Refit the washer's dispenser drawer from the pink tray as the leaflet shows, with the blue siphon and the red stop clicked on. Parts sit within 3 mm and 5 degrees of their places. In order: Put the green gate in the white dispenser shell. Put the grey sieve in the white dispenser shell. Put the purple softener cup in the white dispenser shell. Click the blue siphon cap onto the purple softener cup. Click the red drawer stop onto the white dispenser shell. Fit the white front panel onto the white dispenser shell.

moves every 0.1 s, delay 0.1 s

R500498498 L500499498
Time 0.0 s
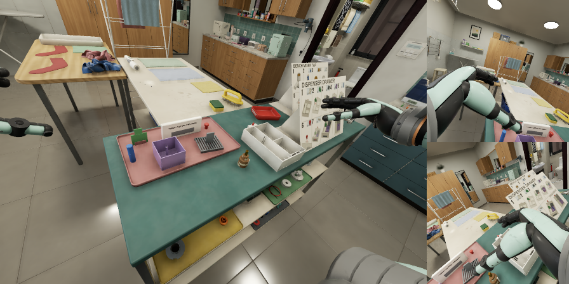C539 R569533331420539546551501586081t513490603i518589604m503590605e627573256 L447527294547535581576530443080t513510603i518411604m503411605e393570234 E464528

B500497499
B498490495
B496482490
B495472486
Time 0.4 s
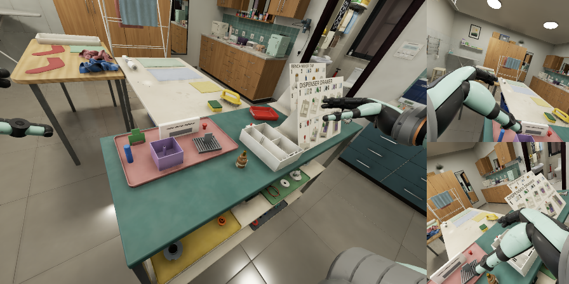C539 R570532331420539546551501586081t513490603i518589604m503590605e628573257 L447527294547535581577529443080t513510603i518411604m503411605e394570234 E464528

B494463482
R504501502 B492456477
L503498501 B490449474
B489443471
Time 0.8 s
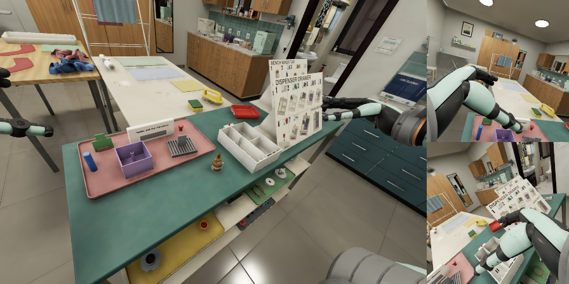C539 R569533331420539546551501586081t513490603i518589604m503590605e628573256 L447527294547535581576529443080t513510603i518411604m503411605e393570234 E464528

B488439469
B487436467
B487435466
B487434466
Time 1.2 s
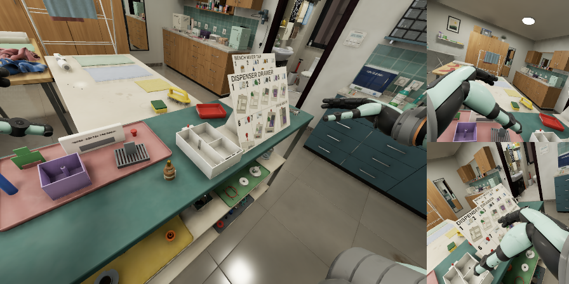C539 R569533331420539546551501586081t513490603i518589604m503590605e627573256 L447527294547535581576530443080t513510603i518411604m503411605e393570234 E464528

B488435467
B488438468
B489442470
B490447473
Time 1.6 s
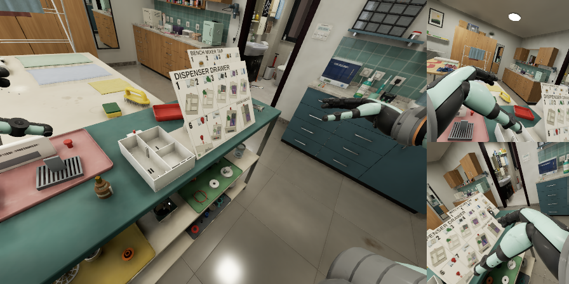C539 R569533331420539546551502586081t513490603i518589604m503590605e626573256 L447527294547536581576530443080t513510603i518411604m503411605e392570233 E464528

B491453476
B492460480
B494468484
B496478488
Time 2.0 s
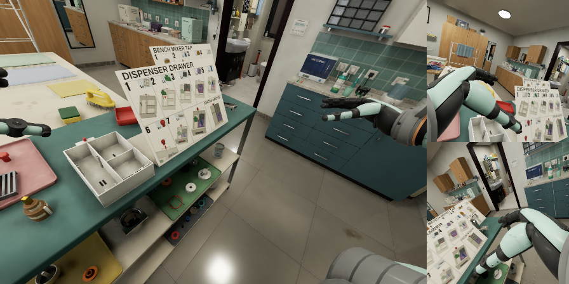C539 R569533331420538546551502586081t513490603i518589604m503590605e626573256 L447527294547536581576530443080t513510603i518411604m503411605e391570233 E464528

B498487493
hold
hold
hold
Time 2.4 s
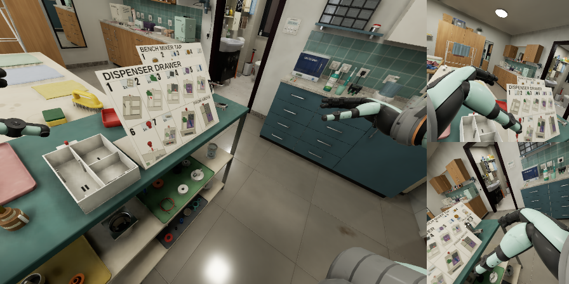C539 R569533331420539546550501586081t513490603i518589604m503590605e627573256 L447527294547535581577529443080t513510603i518411604m503411605e392570233 E464528

hold
hold
E504500
E521498
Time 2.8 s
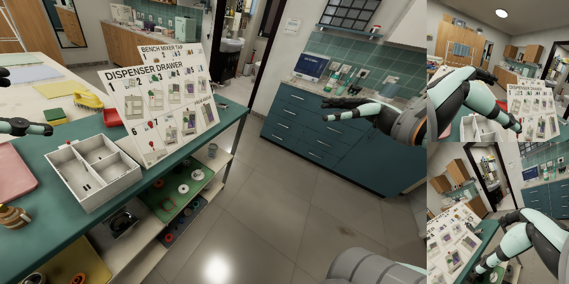C539 R570533331420539546551501586081t513490603i518589604m503590605e627573256 L447527294547535581576530442080t513510603i518411604m503411605e392570234 E464528

E549494
E583490
E612487
E631485
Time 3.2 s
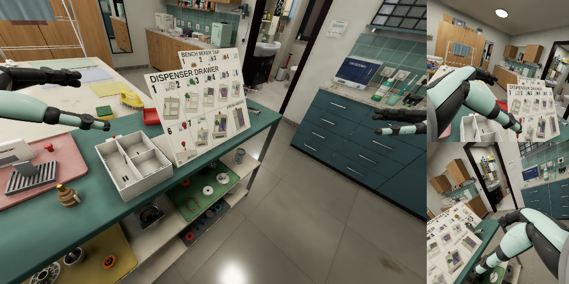C539 R597533305438539568574501567081t513490603i518589604m503590605e630573217 L469527306569535563556530423080t513510603i518411604m503411605e399570265 E481526

E639484
E634485
E616487
E587490
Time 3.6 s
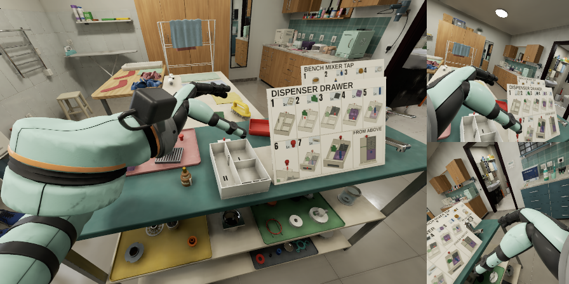C536 R622534246479539590597501523081t513490603i518589604m503590605e608574153 L512528310591535522511530405080t513510603i518411604m503411605e430571308 E512523

E552494
hold
hold
hold
